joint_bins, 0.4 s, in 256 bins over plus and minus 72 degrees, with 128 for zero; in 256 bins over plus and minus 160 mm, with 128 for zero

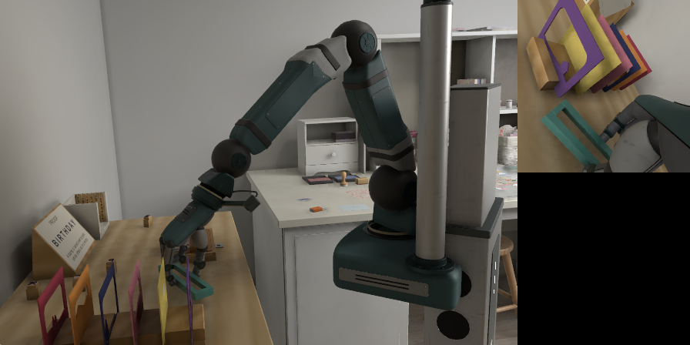R joints -58 13 118 11 -11, 323 445 855, 11 -5 -99, 38 92 -1, 19, tips 15 22 125, 15 70 126, 7 43 69. Torso joints 468. Base. Camera -243 1054 1204, 53 -83 -19, -85 -53 -4

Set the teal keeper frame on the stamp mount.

141 118 127 145 129 12 128 128 128 128 128 128 128 129 126 128 128 128 128
